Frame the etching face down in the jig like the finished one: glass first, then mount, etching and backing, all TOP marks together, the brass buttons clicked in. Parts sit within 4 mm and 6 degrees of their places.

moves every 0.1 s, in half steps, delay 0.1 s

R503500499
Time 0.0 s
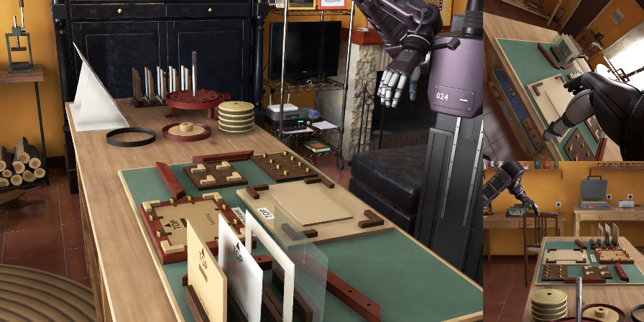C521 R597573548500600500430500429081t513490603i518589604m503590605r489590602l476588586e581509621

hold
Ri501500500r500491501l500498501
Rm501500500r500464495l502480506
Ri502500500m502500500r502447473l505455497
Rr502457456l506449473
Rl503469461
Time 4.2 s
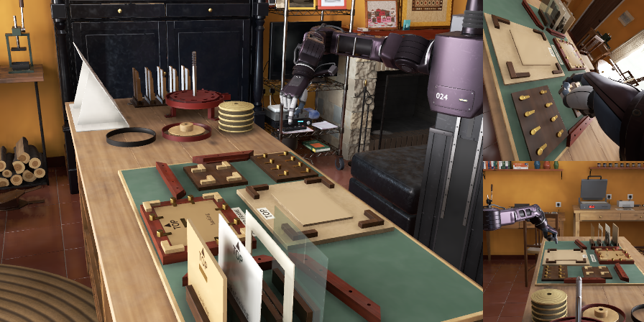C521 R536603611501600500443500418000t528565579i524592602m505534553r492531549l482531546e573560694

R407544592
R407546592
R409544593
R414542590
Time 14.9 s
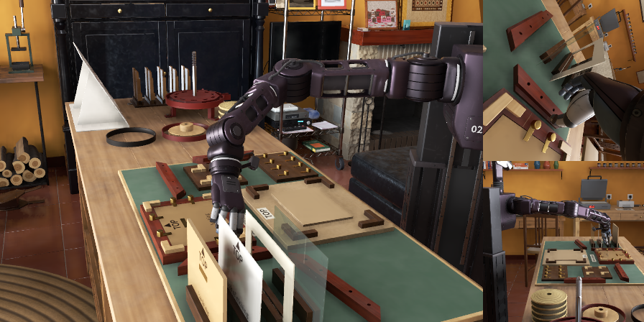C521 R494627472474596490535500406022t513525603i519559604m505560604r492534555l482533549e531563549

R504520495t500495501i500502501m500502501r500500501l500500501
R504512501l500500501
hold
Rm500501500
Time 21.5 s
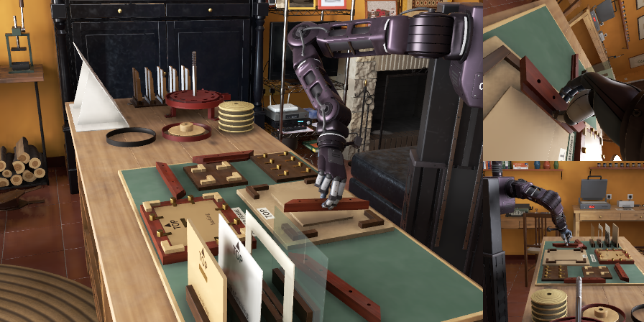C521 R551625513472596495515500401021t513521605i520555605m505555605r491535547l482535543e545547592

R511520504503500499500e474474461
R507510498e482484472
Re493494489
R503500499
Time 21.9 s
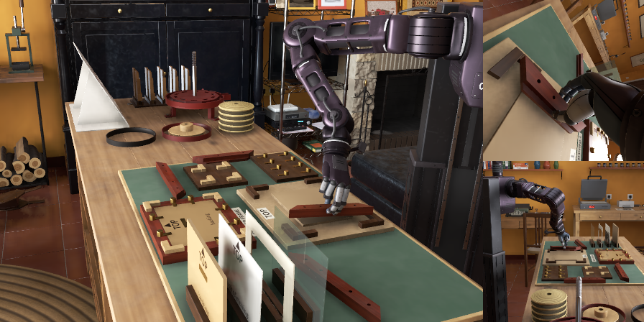C521 R553628514472596496515501401021t513521605i520555605m505555605r491535547l482535543e541544587

hold
hold
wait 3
R501500496
hold
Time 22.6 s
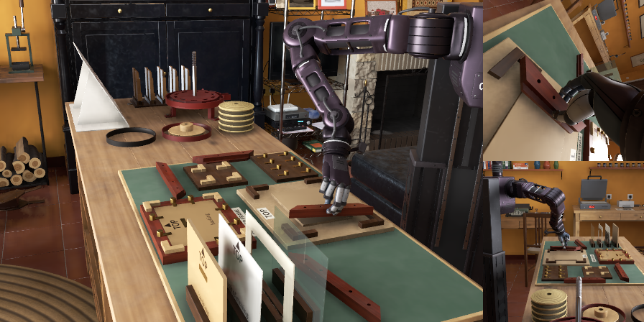C521 R553628514472596496515501401021t513521605i520555605m505555605r491535547l482535543e541544587

hold
hold
hold
R501504498504502499500e488490479
R499508496511502498500e478482460
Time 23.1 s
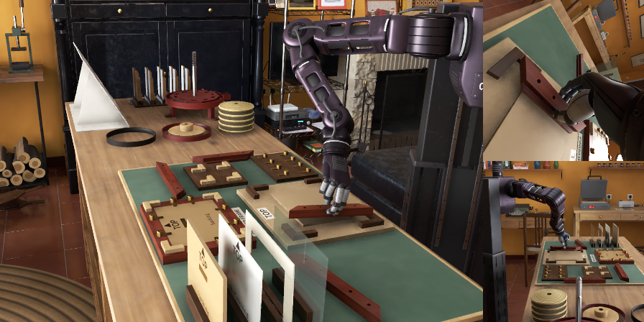C521 R553628513472596497515501401021t513521605i520555605m505555605r491535547l482535543e540543586

R501512492513502498500e475482453
R503512492e484492467
R505508493502498501500e492498482
R505504493500492500500e494496487
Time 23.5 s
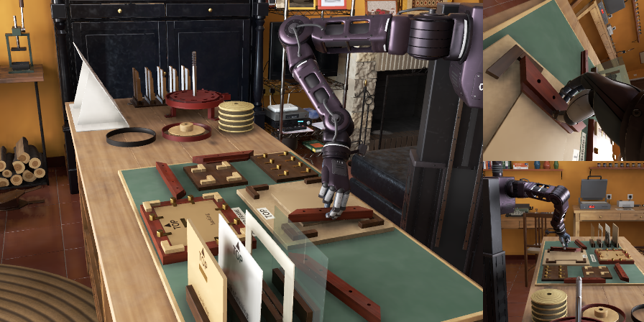C521 R552630513473596503514507401021t513521605i520555605m505555605r491535547l482535543e537541578

R506502489500490500500e495498485
R505500487500488500500e495496485
R505500485500488500500e493494485
R505498487500488500500e495494485
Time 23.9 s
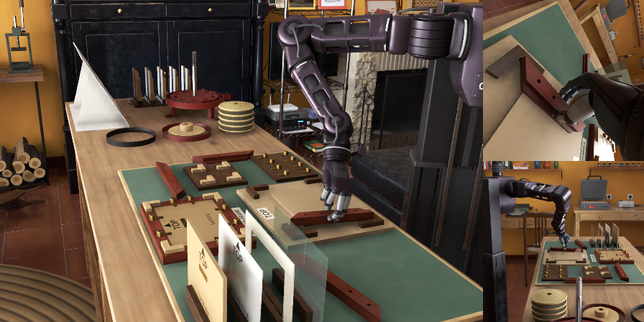C521 R553631511473596501521507402021t513521605i520555605m505555605r491535547l482535543e536540575

R506498489500490500500e495494485
R506498489500490500500
R505500487500490500500
R505500487500490500500
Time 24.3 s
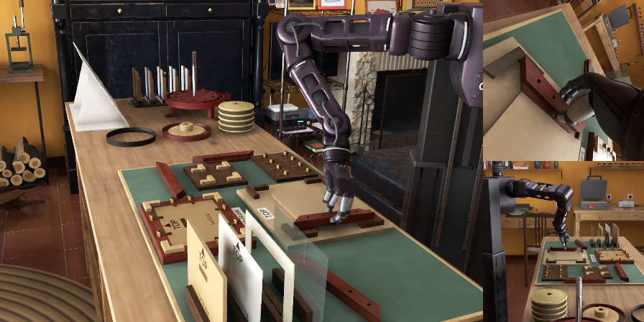C521 R554630508473596499528507404021t513521605i520555605m505555605r491535547l482535543e535540572

R505500487500492500500
R506500489500492500500
R505504493
R503508497
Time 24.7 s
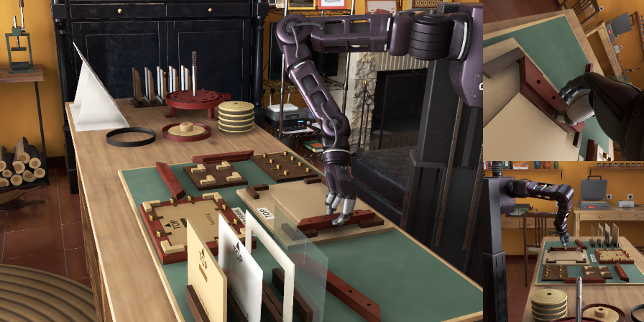C521 R554631507474596498533507406021t513521605i520554605m505555604r491535547l482535543e534540570

R501510496
R501508498e496500488
Re496496488
R503502499
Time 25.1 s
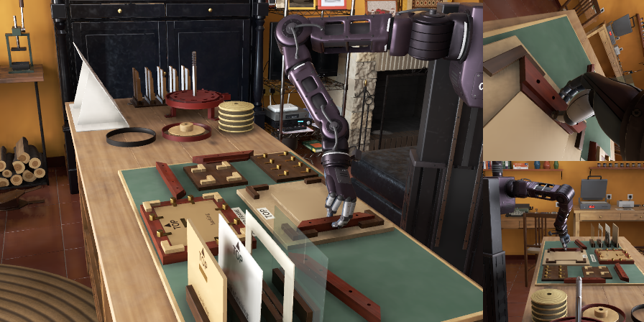C521 R554632507474596497534507406021t513521605i520554605m505555604r491535547l482535543e534539568

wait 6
Rt503517495i499493498m500496499r500501500
Rt501508498i499497499m500498499
Rt500499500i500501500m500501500r500499500
Rt500497500i500502500m500503500r500499500
Rt500496500i500504500m500504500
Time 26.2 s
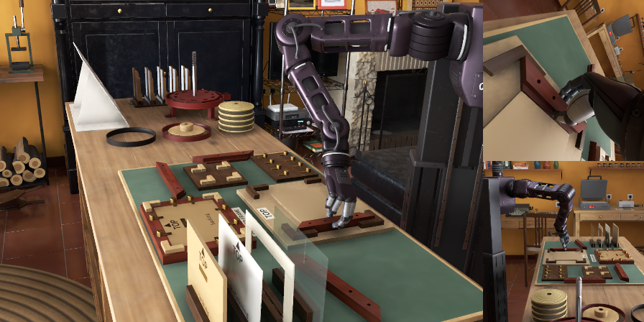C521 R554633507474596497534507406025t513518605i520556605m505556605r492535547l482535543e534539568

Rt500494500i500509500m500508500r500500501l500499501
Rr500499505l500498504
Rt500498500i500505500m500504501l500499503
Ri500501500l501499505
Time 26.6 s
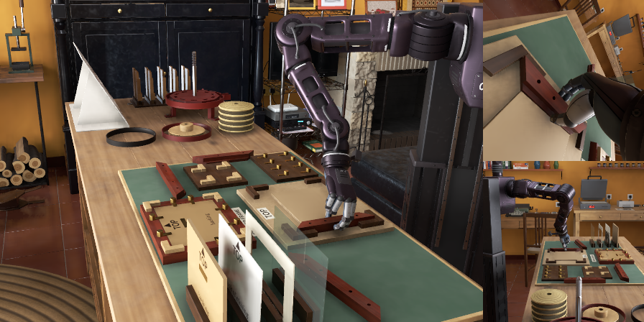C521 R554633507474596497534507406038t512513605i520564605m506563605r492534550l482534545e533539568

R501494498t500501500r500500502
R501488498r500500502l501499502
R502478501l500500501
R502470501r500500502l500500501
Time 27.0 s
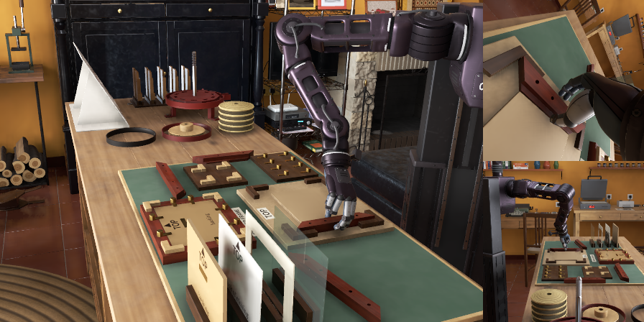C521 R554631506474596497534507406037t512514605i520564605m506564606r492534553l482533549e534538570

R488466510498500493500
R467468522497500486500
R438474542491502471500
R414484556487502459500
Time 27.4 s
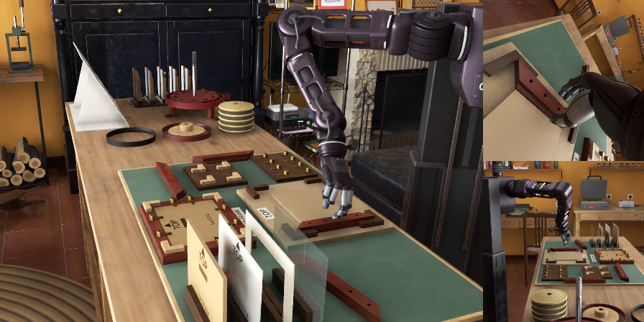C521 R550625509480598496534503406037t512514605i520564605m506564606r492534555l482533550e537532578

R404492561486502463500
R410496555489500473500e498484489
R426502548493500485500e498504495
R443508541e496514494
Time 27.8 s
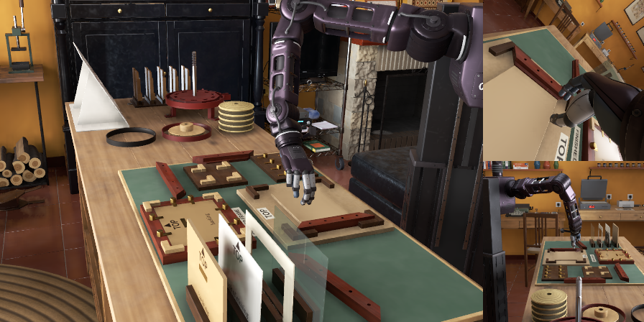C521 R532624521503599488532487406037t512514605i520564605m506564606r492534555l482533550e537526577

R465508526
R485504512
R500500500502500501500
hold
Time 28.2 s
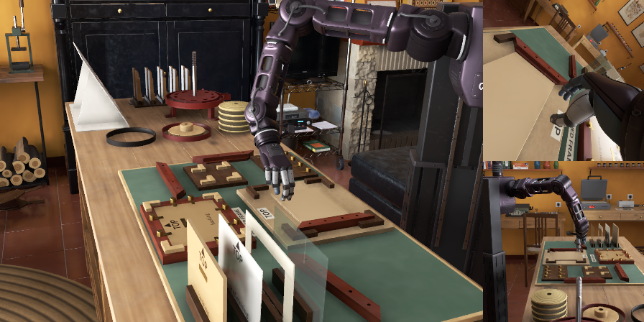C521 R526625526504599487532486406037t512514605i520564605m506564606r492534555l482533550e536527576

hold
B499499500
B491495500
B479489501
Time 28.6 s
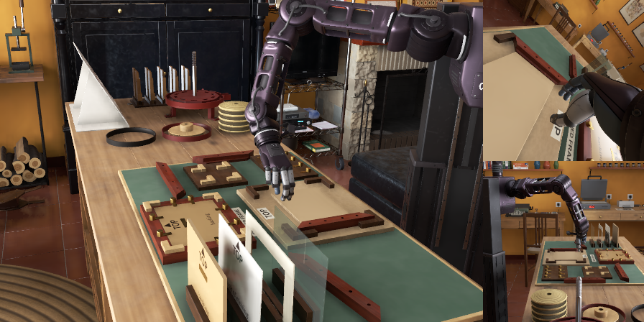C521 R526625526504599488532487406037t512514605i520564605m506564606r492534555l482533550e536527578

B467483501
B457477501
B450473501
B446471502
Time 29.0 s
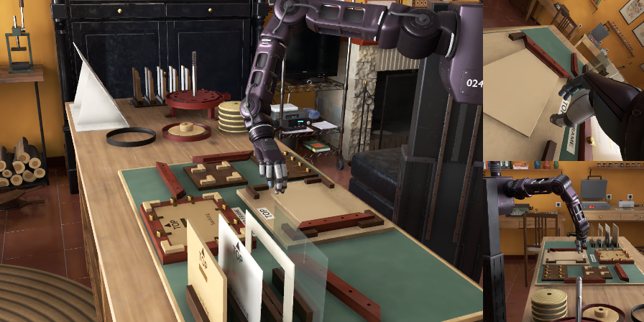C521 R521625542504599488532487406037t512514605i520564605m506564606r492534555l482533550e530527595

B446471502
B450474501
B457477501
B466482501
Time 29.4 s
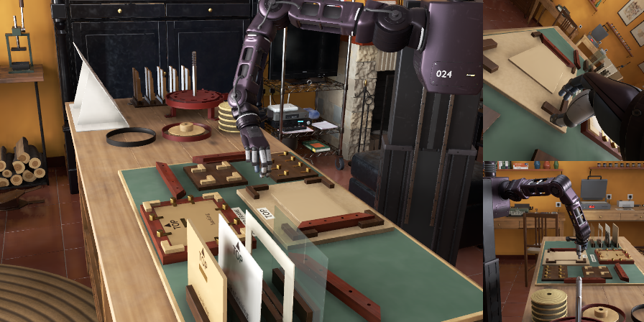C521 R513625566504599487532487406037t512514605i520564605m506564606r492534555l482533550e523527618

R502500494 B479488501
B490495500
B492496500
B484491501
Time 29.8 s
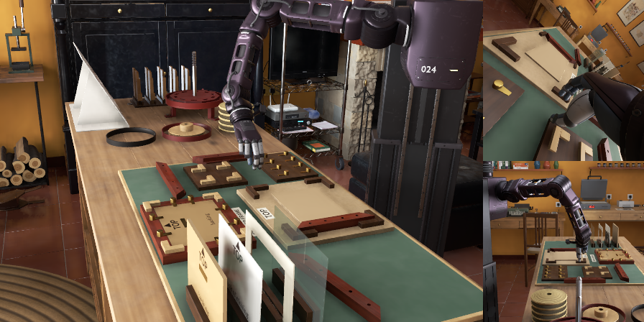C521 R510625574504599487533487406037t512514605i520564605m506564606r492534555l482533550e520527625

B470483502
B458477502
B450473502
B446470502
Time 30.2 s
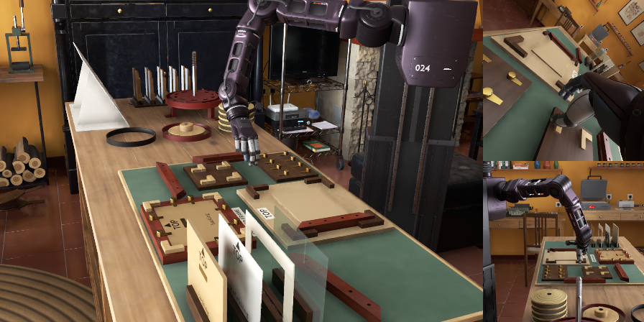C521 R506625588504599488533487407037t512514605i520564605m506564606r492534555l482533550e515527642

B447470502
B450472502
B456476502
B465481502
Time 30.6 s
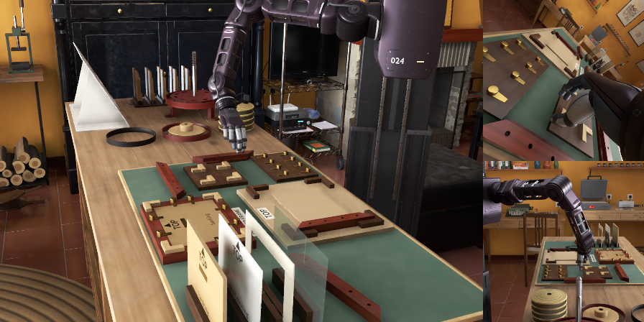C521 R497625611504599487534487407037t512514605i520564605m506564606r492534555l482533550e506527664

B477488502
B490495501
hold
hold
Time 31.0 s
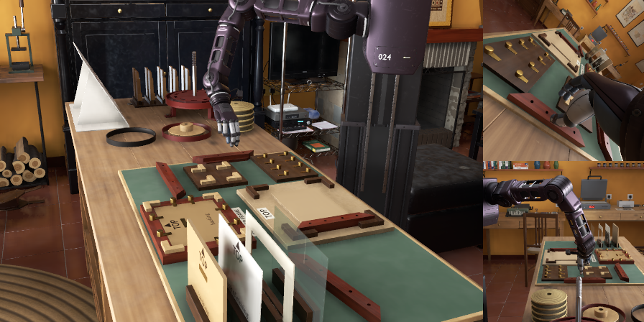C521 R495625620504599487534487407037t512514605i520564605m506564606r492534555l482533550e504527670

hold
hold
hold
hold
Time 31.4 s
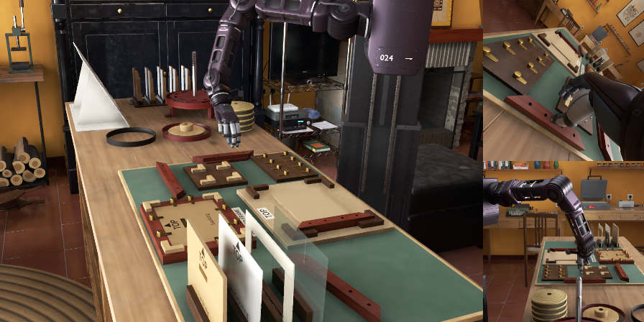C521 R495625619504599488534487407037t512514605i520564605m506564606r492534555l482533550e504527670

hold
hold
hold
hold
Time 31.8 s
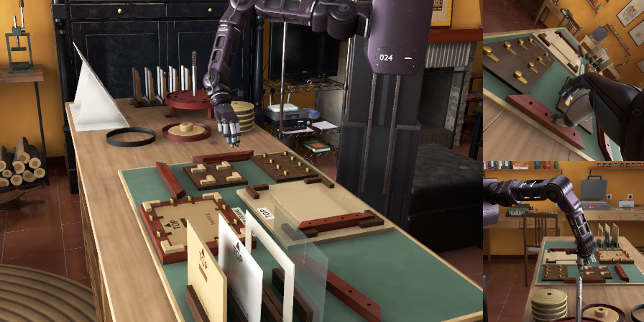C521 R495625619504599488534487407037t512514605i520564605m506564606r492534555l482533550e504527670

R487508502
R473518503
R472526501
R482524496
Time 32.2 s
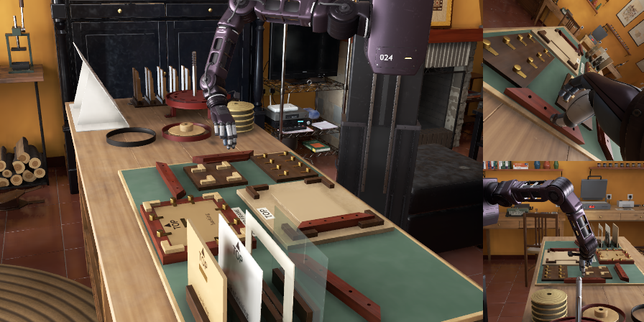C521 R490629620505599487534487407037t512514605i520564605m506564606r492534555l482533550e503530667

R493516495
hold
hold
hold
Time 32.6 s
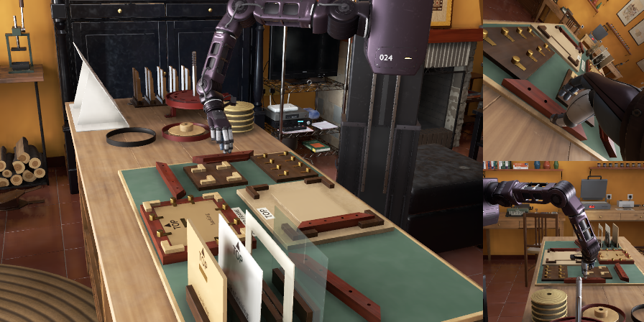C521 R490630619504599488534487407037t512514605i520564605m506564606r492534555l482533550e503532666

hold
R503510499498500499500
R503518499
R503524499
R501524498
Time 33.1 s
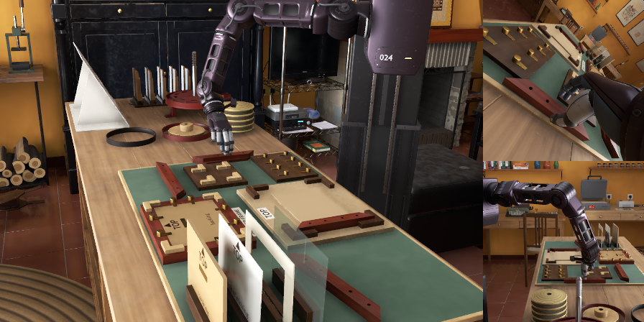C521 R490632619505599487534486407037t512514605i520564605m506564606r492534555l482533550e502534664

R503520499
R503514499
hold
hold
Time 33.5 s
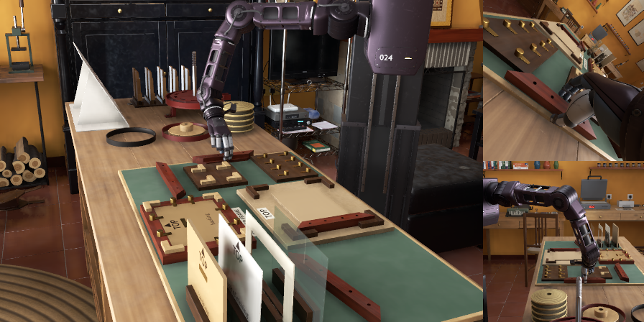C521 R490636619505599487534486407037t512514605i520564605m506564606r492534555l482533550e502537662

hold
R501500498t500506500i500495500m500494500
hold
R503500499t500506500i500495500m500494500
Rt500501500i500495500m500501500
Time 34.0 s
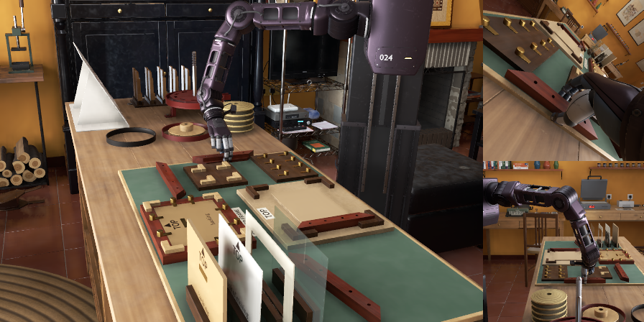C521 R490636619505599487534486407029t512517605i520559605m506559606r492534555l482533550e502537662

Ri500495500
Ri500494500
Ri500494500
Ri500493499
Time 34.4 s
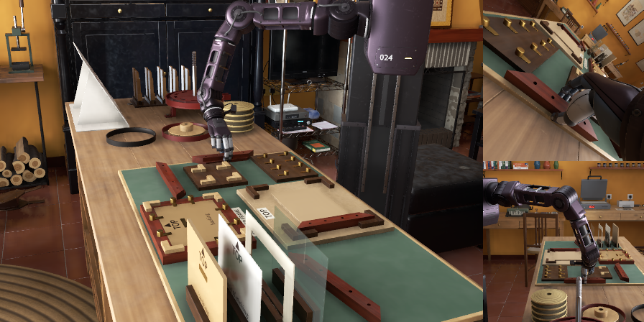C521 R490636619505599486534486407029t512517605i520555606m506561606r492534555l482533550e502537662

Ri500492499
Rt501506499i499496499m500498499
Rt501513497i499493498m500495498r500500499l500500499
Rt501519496i498490497m499492498r500500497l500500498
Rt502519495i498488496m499493498
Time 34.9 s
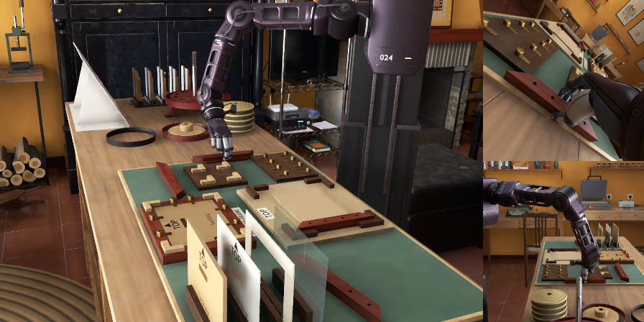C521 R490636619505599486534485407025t512519605i520555606m505558605r492534554l482533549e502537662

Ri498487496l501500498
Rm500493498r500500498l501501498
Rr500500498
Rt502517496r500500498l500500498
hold
Rr500500498l500500498
R500500500
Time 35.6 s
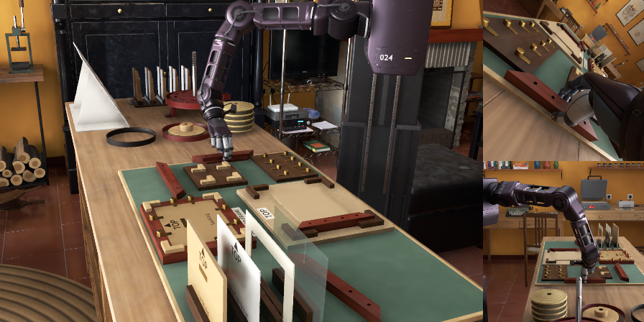C521 R490636619505599486534485407025t512519605i520555606m505558605r492534549l482534545e502537662

R502482501
R503458497r500501499l500501499
R516434480
R534428459500498500500
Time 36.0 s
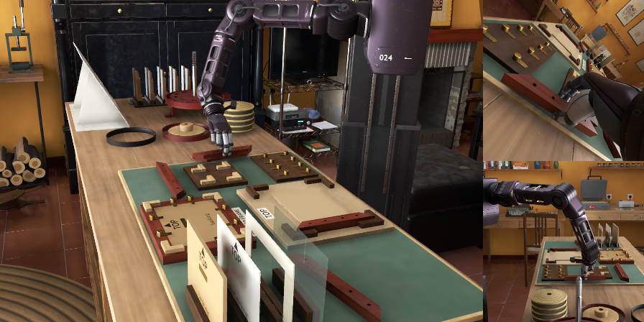C521 R491629618505599487534486407023t511520604i521555606m505556604r492535548l482535544e503532666

R555446429500494500500
R571472402500492500500t504517496m500496499r499501499
R579492386500490500500
R581498387498488499500
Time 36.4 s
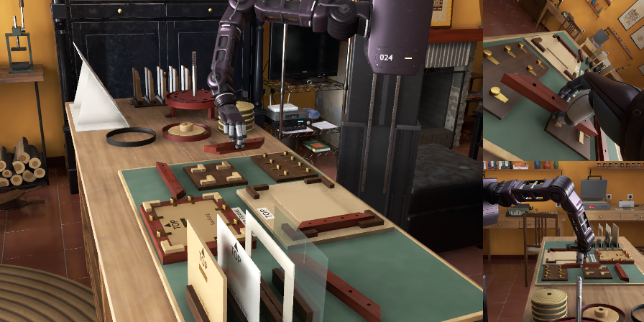C521 R503622601505599487538486409023t511520604i521555606m506556605r491535547l482535543e502529664

R575498397498488499500
R567496409500490500500
R561496418500492500500t505516496i498486495m499496498r500501499l500500499
R558496421498492499500
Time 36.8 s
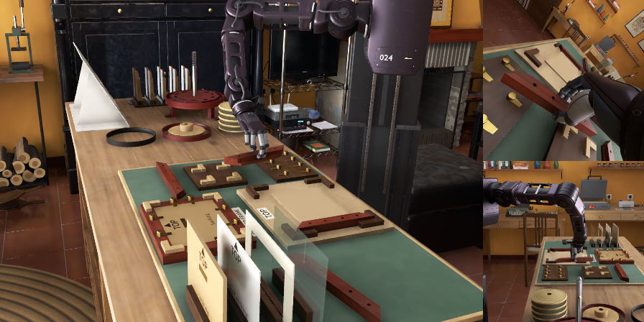C521 R517622583506599488545486412023t511520604i521555606m505556605r491536547l482535543e500536655

R556496422498492499500
R556498420500492500500
R560500415500494500500
R563504414499494502500
